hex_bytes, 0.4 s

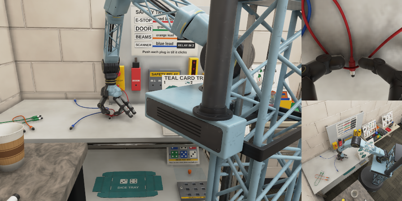R -218 460 1174, 1 100 -6, 97 -2 -23, 23, tips 0 -24 158, 30 124 157, 0 22 160, -30 125 157. Camera 474, 0 30 95, 100 -1 0

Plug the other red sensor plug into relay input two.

80E7FF875801801815DA1800800800800800800800800800800800800
